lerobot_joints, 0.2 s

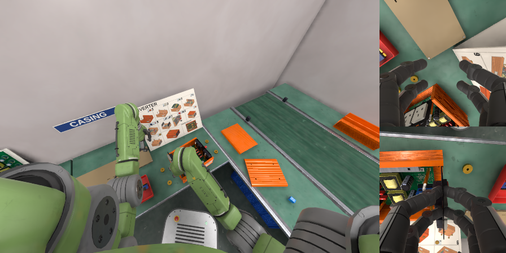R joints -50 -29 59 90 131 131 50, 332 95 949, 19 20 -96, -67 74 2, 0, tips 19 -5 146, 18 6 146, -18 6 146, -18 -5 145. L joints 18 -26 89 46 125 144 -71, 447 311 960, -3 -4 -100, 100 5 -3, 47, tips 18 32 147, 18 -31 147, -18 -31 147, -18 31 147. Torso joints 759. Base. Head 7 52. Camera 107 10 1599, 61 7 -79, 12 -99 0
{"right_j1.pos": -50.0, "right_j2.pos": -29.3, "right_j3.pos": 59.4, "right_j4.pos": 89.7, "right_j5.pos": 131.5, "right_j6.pos": 130.7, "right_j7.pos": 50.4, "right_grip.pos": 0, "right_thumb_x.pos": 18.6, "right_thumb_y.pos": -5.0, "right_thumb_z.pos": 145.6, "right_index_x.pos": 18.4, "right_index_y.pos": 5.9, "right_index_z.pos": 145.8, "right_middle_x.pos": -18.4, "right_middle_y.pos": 5.9, "right_middle_z.pos": 145.8, "right_ring_x.pos": -18.4, "right_ring_y.pos": -5.1, "right_ring_z.pos": 145.3, "left_j1.pos": 18.3, "left_j2.pos": -26.3, "left_j3.pos": 88.7, "left_j4.pos": 46.2, "left_j5.pos": 125.2, "left_j6.pos": 143.7, "left_j7.pos": -71.2, "left_grip.pos": 37, "left_thumb_x.pos": 18.4, "left_thumb_y.pos": 31.5, "left_thumb_z.pos": 146.6, "left_index_x.pos": 18.4, "left_index_y.pos": -31.2, "left_index_z.pos": 146.7, "left_middle_x.pos": -18.4, "left_middle_y.pos": -31.4, "left_middle_z.pos": 146.6, "left_ring_x.pos": -18.4, "left_ring_y.pos": 31.0, "left_ring_z.pos": 146.6, "t1.pos": 759.1, "forward.pos": 0.0, "left.pos": 0.0, "turn_left.pos": 0.0, "pan.pos": 6.8, "tilt.pos": 51.7}

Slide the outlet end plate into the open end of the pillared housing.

{"right_j1.pos": -50.0, "right_j2.pos": -29.4, "right_j3.pos": 59.2, "right_j4.pos": 89.9, "right_j5.pos": 131.7, "right_j6.pos": 130.4, "right_j7.pos": 50.7, "right_grip.pos": 0, "right_thumb_x.pos": 18.6, "right_thumb_y.pos": 24.0, "right_thumb_z.pos": 125.6, "right_index_x.pos": 18.4, "right_index_y.pos": -35.1, "right_index_z.pos": 112.9, "right_middle_x.pos": -18.4, "right_middle_y.pos": -35.4, "right_middle_z.pos": 113.2, "right_ring_x.pos": -18.4, "right_ring_y.pos": 32.9, "right_ring_z.pos": 114.5, "left_j1.pos": 18.3, "left_j2.pos": -26.4, "left_j3.pos": 88.8, "left_j4.pos": 46.2, "left_j5.pos": 125.2, "left_j6.pos": 143.7, "left_j7.pos": -71.3, "left_grip.pos": 37, "left_thumb_x.pos": 18.4, "left_thumb_y.pos": 31.0, "left_thumb_z.pos": 145.9, "left_index_x.pos": 18.4, "left_index_y.pos": -31.6, "left_index_z.pos": 146.8, "left_middle_x.pos": -18.4, "left_middle_y.pos": -31.1, "left_middle_z.pos": 146.8, "left_ring_x.pos": -18.4, "left_ring_y.pos": 30.6, "left_ring_z.pos": 146.4, "t1.pos": 759.2, "forward.pos": 0.1, "left.pos": -0.2, "turn_left.pos": 0.0, "pan.pos": 6.8, "tilt.pos": 51.7}
